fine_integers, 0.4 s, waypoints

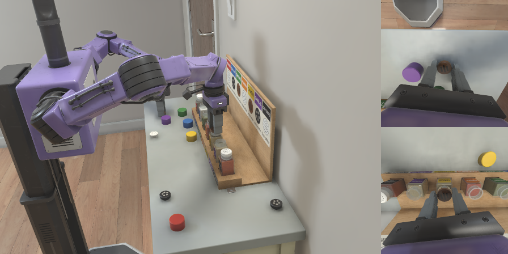R 521 -92 110, 0 0 -100, -18 98 0, 36. L 352 272 21, 0 0 -100, 16 99 0, 37. Base. Camera 340 -1089 660, 9 88 -47, 99 -13 -7
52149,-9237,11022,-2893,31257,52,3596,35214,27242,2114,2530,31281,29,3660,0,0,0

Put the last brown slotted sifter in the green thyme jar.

52224,-9245,11350,-2899,31321,89,4765,35250,27158,2593,2533,31292,37,0,1,0,-3
